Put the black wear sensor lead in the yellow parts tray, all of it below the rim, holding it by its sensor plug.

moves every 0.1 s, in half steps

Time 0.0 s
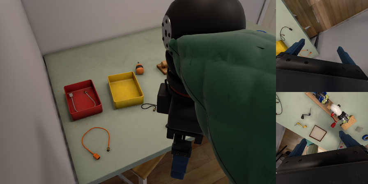C541 R577569437500600500526500597110e701507467 L517581306500600500474500403110e548542184

R503496497 L501498496500500500460
L501498502500498500460
L503498511500494500460
L505498526500488500460
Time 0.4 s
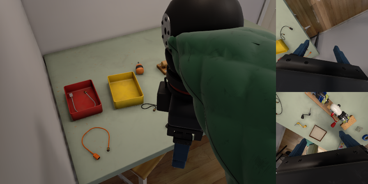C541 R577569437500600500526500597110e701507467 L517581308500600500477500403072e547542186

L506496543500484500460
L507498560500476500472
R502498499 L510502574502470501500e479482573
L508510579502466501500e479482577
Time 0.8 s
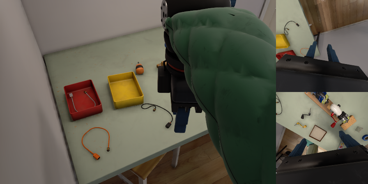C541 R577569437500600500526500597110e701507467 L518581322500600500496500400036e544539197

L510516580500464500500
L509526576500464500500
L508532573502464501500
R501496496 L507538569502464501500
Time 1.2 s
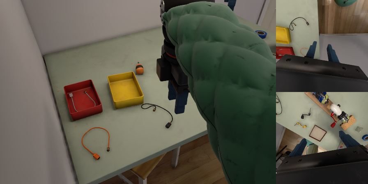C541 R577569437500600500526500597110e701507467 L520588339501600500523500403036e540537212

L508546565501464502500e485506573
L508554565501464502500e485508573
L507558562502464501500e483518572
L508564559500464500500e484524570
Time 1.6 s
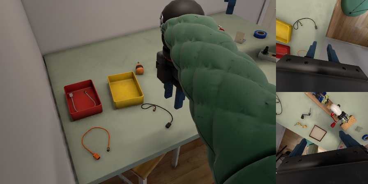C541 R577569437500600500526500597110e701507467 L521600353500600500549500413036e537538226

L507570556500464500500e484528570
R501496496 L505570547502466501500e486528561
L506576535502466501500
L504576522502470501500
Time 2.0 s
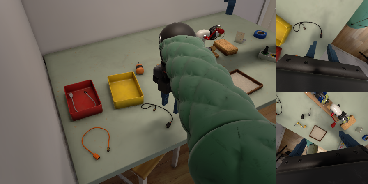C541 R577569437500600500526500597110e701507467 L522617363500600500569499428036e535542237

L502566513502476501500
L501550502500482500500
L502534499500488500500
L502514499
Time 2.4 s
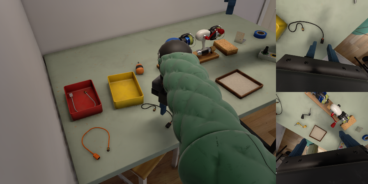C541 R577569437500600500526500597110e701507467 L522627364501600500577499437036e533547240

L502504499
hold
hold
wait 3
L504494495
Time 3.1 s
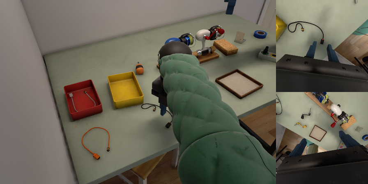C541 R577569437500600500526500597110e701507467 L522628365500600500577500436036e533548240

hold
hold
hold
L501506496
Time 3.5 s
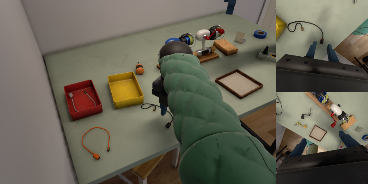C541 R577569437500600500526500597110e701507467 L522627364500600500577500436036e533548240

L501518496
L501532496499498502500e494518513
L499538496e494522515
L501534496e494522513
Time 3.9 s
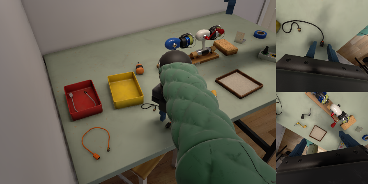C541 R577569437500600500526500597110e701507467 L522635364500600500578500437036e532550241

L501524496
L501510496
hold
hold
L502496499502500501464
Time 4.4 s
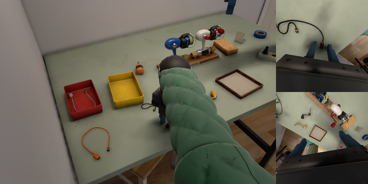C541 R577569437500600500526500597110e701507467 L522637364500600500578500437036e532552241

L501498498
hold
L501498498
hold
hold
